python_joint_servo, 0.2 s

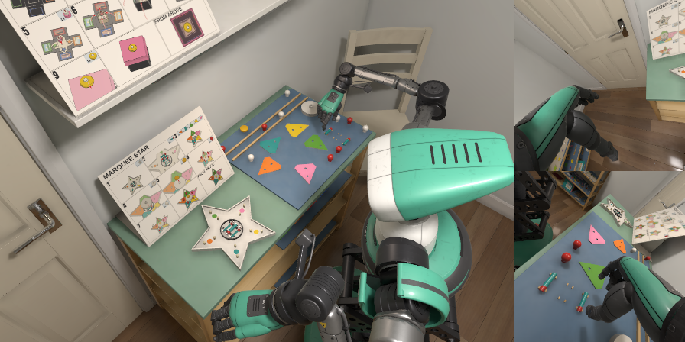R joints 87 114 -86 89 134 -82 -94, 295 -564 75, 0 1 -100, 45 89 1, 37, tips 15 11 124, 15 82 125, 6 44 74, -10 40 66, -21 39 60. L joints 139 78 -67 107 92 -115 37, 382 371 427, 0 0 -100, -99 -16 0, 96, tips 15 12 123, 21 -106 124, 4 -106 125, -13 -107 122, -28 -104 102. Torso joints 182. Base. Camera 316 587 1158, 15 -61 -78, -97 -24 0
right.servo_j([1.523, 1.989, -1.504, 1.554, 2.337, -1.424, -1.644])
right.gripper.move(0.037)
right.move_thumb(0.015, 0.011, 0.124)
right.move_index(0.015, 0.082, 0.125)
right.move_middle(0.006, 0.044, 0.074)
right.move_ring(-0.010, 0.040, 0.066)
right.move_little(-0.021, 0.039, 0.060)
left.servo_j([2.418, 1.357, -1.169, 1.874, 1.609, -2.006, 0.641])
left.gripper.move(0.096)
left.move_thumb(0.015, 0.012, 0.123)
left.move_index(0.021, -0.106, 0.124)
left.move_middle(0.004, -0.106, 0.125)
left.move_ring(-0.013, -0.107, 0.122)
left.move_little(-0.028, -0.104, 0.102)
torso.move(0.182)
base.move(0.000, 0.000, 0.000)

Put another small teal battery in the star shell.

right.servo_j([1.518, 1.975, -1.533, 1.500, 2.340, -1.428, -1.695])
right.move_index(0.015, 0.083, 0.125)
base.move(0.000, 0.000, 0.001)
